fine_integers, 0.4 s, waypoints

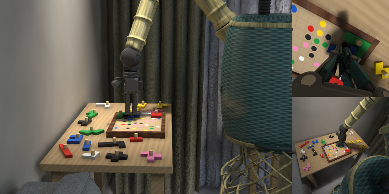R 565 -120 51, 0 0 -100, 17 -99 0, 6. Camera 407 1597 502, 5 -97 -22, -100 -5 0
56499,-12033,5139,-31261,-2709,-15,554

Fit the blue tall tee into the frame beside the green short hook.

56505,-12046,5116,-31252,-2718,-18,2054
